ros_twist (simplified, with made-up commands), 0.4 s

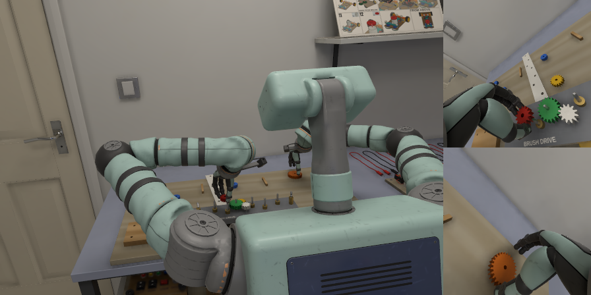R 718 -175 873, 0 0 -100, 100 -7 0, 65, tips 13 0 104, 20 78 105, 6 78 105. L 466 140 933, 0 0 -100, -91 -42 0, 23, tips 12 -21 104, 20 -58 105, 5 -56 105. Base. Camera -299 228 1382, 93 -11 -36, -14 -99 -6

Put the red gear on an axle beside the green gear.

right_twist: {linear: {x: 0.000, y: 0.000, z: 0.000}, angular: {x: 0.00, y: 0.00, z: 0.00}}
right_gripper: {position: 0.065}
right_thumb: {thumb_x: 0.000, thumb_y: 0.000, thumb_z: 0.000}
right_index: {index_x: 0.000, index_y: 0.000, index_z: 0.000}
right_middle: {middle_x: 0.000, middle_y: 0.000, middle_z: 0.000}
left_twist: {linear: {x: -0.002, y: -0.008, z: -0.022}, angular: {x: 0.00, y: 0.00, z: 0.00}}
left_gripper: {position: 0.008}
left_thumb: {thumb_x: 0.000, thumb_y: 0.000, thumb_z: 0.000}
left_index: {index_x: 0.000, index_y: 0.000, index_z: 0.000}
left_middle: {middle_x: 0.000, middle_y: 0.000, middle_z: 0.000}
cmd_vel: {linear: {x: 0.000, y: 0.000}, angular: {z: 0.000}}
